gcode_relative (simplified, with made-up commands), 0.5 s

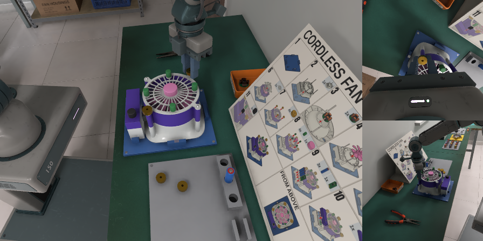R 557 170 119, -1 -1 -100, 71 -71 0, 22. Camera 605 -335 542, -10 61 -78, 99 10 -5

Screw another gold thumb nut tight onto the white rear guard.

G91 G1 X-0.1 Y0.1 Z0.6 A0.6 B-0.3 C-63.9 S0.3
